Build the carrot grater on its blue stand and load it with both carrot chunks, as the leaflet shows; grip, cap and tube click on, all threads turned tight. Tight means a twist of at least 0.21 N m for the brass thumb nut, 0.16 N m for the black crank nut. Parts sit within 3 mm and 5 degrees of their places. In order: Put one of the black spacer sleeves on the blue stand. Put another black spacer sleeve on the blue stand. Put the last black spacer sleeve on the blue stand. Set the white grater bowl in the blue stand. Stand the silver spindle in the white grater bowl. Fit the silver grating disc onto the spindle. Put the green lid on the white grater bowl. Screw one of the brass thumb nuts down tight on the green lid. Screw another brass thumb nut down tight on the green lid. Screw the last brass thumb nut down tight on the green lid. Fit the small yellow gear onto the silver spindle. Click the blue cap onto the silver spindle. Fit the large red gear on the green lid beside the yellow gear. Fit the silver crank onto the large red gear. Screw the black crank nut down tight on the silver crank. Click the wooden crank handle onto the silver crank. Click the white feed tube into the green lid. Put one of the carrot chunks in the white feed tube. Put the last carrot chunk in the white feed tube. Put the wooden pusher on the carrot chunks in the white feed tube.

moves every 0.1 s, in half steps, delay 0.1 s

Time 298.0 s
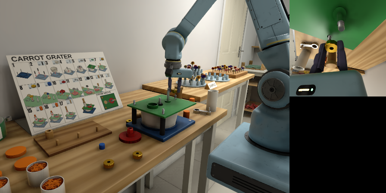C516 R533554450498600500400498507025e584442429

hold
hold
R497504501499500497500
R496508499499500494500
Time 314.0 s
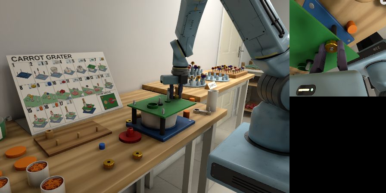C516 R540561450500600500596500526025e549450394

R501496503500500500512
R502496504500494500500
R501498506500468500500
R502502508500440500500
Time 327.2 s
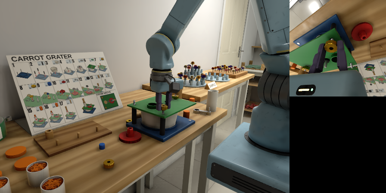C516 R516557404500600500414500448026e562443379

hold
R502510501
R502518501500504500500
R499514504498528499500
R498506506500558500500
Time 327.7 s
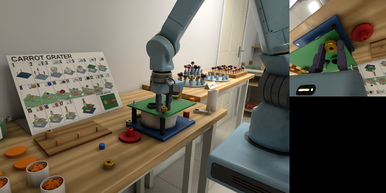C516 R516560404500600500413500452026e560444379

R501502510500582500500
R499500512500598500500
R501500513500606500500
R504500512500610500500e483518457
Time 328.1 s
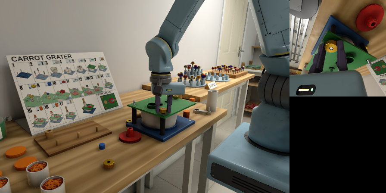C516 R516560406500600500401500514026e557446372

R507500512500606500500e484520453
R508500510500608500500e484522453
R509500508500604500500e485524454
R510498507499604502500e485528451
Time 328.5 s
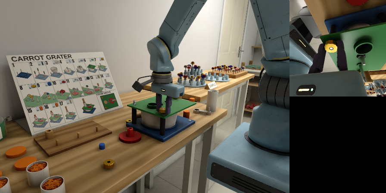C516 R517560408500600500441500581026e554451362

R511498505499606502500e483532447
R511498502500606500500e481536446
R510498499500606500500
R511498498500606500500
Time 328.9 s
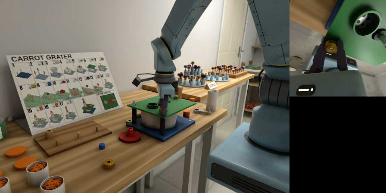C516 R520560409500600500517500598026e550459350

R508496496500604500500
R509496494500606500500
R506496492500608500500
R504496491500604500500
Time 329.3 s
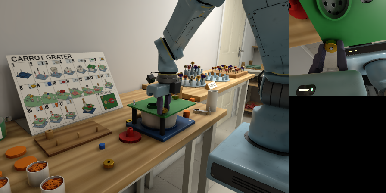C516 R522560408501600499582500557026e546471338

R502496494501582503500
R501496496502556501500e484556463
R498496499500532500500
Re492520490
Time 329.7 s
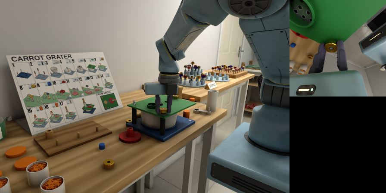C516 R523560406501600500600499505026e542482330

R499496502
hold
R499496502502498501510
Re499504497
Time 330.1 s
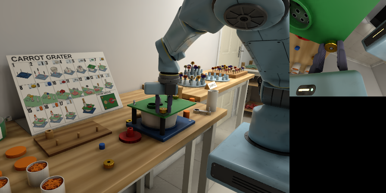C516 R523560406501600499600499503026e542483330

R501496503499494502500e496510495
R502500504499470502500e498502503
R503500509500440500500e509464523
R501500513501414498500e515434542
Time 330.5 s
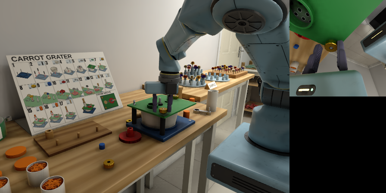C516 R523560407500600500598500518037e542481331

R494500516501398498500e519430551
R489500512500390500500e519434554
R488500511500388500500e520436557
R487500508500390500500
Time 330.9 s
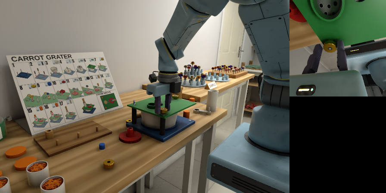C516 R522560409500600499558500582037e546467343

R485500504500390500500
R486500500500388500500
R485500497500388500500
R484500494500390500500
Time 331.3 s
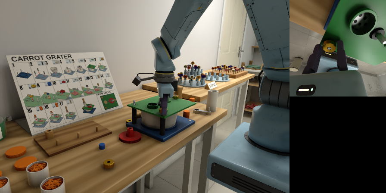C516 R518560410500600500477500597037e551456356

R487500491500392500500
R489500488500390500500
R492500487500392500500
R495500487500392500500
